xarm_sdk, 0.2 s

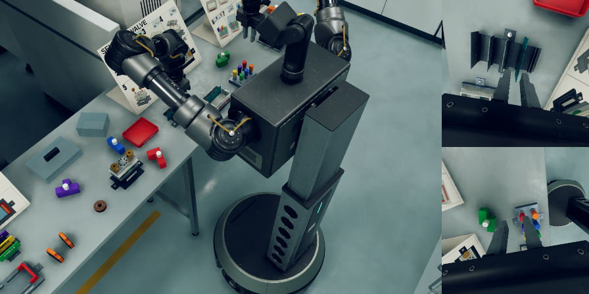R 470 -294 167, 0 1 -100, -99 -13 0, 27. L 478 109 85, 0 0 -100, 99 13 0, 18. Base. Camera -418 762 1251, 42 -42 -80, -71 -71 0
right.set_servo_cartesian([470.2, -294.3, 167.2, -179.8, 0.3, -82.4])
right.set_gripper_position(206)
left.set_servo_cartesian([478.0, 109.1, 85.1, -179.9, 0.2, 97.6])
left.set_gripper_position(140)
base.move(0.0, 0.0, 0.0)

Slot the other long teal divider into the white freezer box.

right.set_servo_cartesian([470.4, -294.5, 167.1, -179.8, 0.3, -82.4])
left.set_servo_cartesian([482.2, 123.3, 70.3, -180.0, 0.0, 97.6])
